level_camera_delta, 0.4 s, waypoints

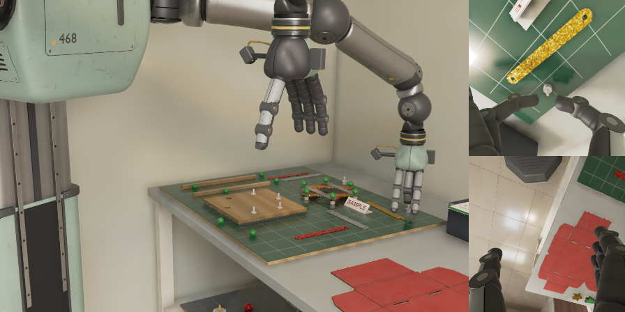R 86 181 912, 0 100 0, 59 0 81, 126, tips 0 -75 145, 23 74 147, 0 74 147, -23 74 147. L 430 448 1377, 1 100 0, 37 0 93, 19, tips 0 20 128, 23 -102 129, 0 -18 131, -23 -103 129. Base. Camera 487, 0 24 97, 100 0 0

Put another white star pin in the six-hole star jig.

R500500500 L499521501500500501493t500495500i500501500m500505500r500499500 B500500500
